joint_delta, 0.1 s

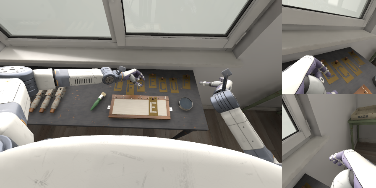R joints -9 41 -8 131 -11 -77 123, 499 -351 957, 74 20 -64, 26 -97 0, 96, tips 15 -12 123, 21 106 124, 4 106 125, -13 107 122, -28 104 102. L joints 66 43 -101 95 75 -8 56, 530 27 873, -21 -73 -65, -97 25 3, 21, tips 15 -21 124, 15 -73 126, 6 -43 74, -10 -40 66, -22 -39 59. Torso joints 745. Base. Head 4 60. Camera 117 4 1440, 50 4 -87, 7 -100 0

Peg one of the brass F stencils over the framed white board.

R500500500500501499500500t500500500r500500500 L366516673522289413649499t500500500i500500500m500500500r500500499l500500500 B500500500
